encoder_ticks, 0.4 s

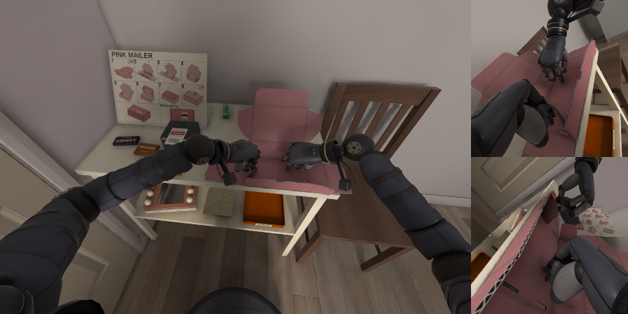R joints 38 39 -35 97 82 -64 -63, 562 -141 776, 36 16 -92, 3 98 18, 0, tips 21 44 80, 17 49 125, 6 44 74, -10 40 66, -22 38 60. L joints 50 34 -59 114 47 -55 17, 510 -8 814, 18 -23 -95, -58 76 -30, 0, tips 21 -44 80, 18 -46 124, 6 -43 74, -10 -40 66, -22 -39 59. Torso joints 561. Base. Head 6 47. Camera 126 7 1273, 68 7 -73, 10 -99 0
2477,2494,1648,3150,2979,1320,1327,0,21,44,80,17,49,125,6,44,74,-10,40,66,-22,38,60,2612,2432,1377,3344,2584,1427,2238,0,21,-44,80,18,-46,124,6,-43,74,-10,-40,66,-22,-39,59,561,0,0,2048,2115,2582

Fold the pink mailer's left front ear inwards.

2474,2485,1639,3131,2974,1322,1318,0,22,44,81,15,63,128,6,44,74,-10,40,66,-22,38,60,2598,2397,1359,3385,2520,1372,2298,0,21,-44,80,17,-51,126,6,-43,74,-10,-40,66,-22,-39,59,561,0,0,2048,2115,2583
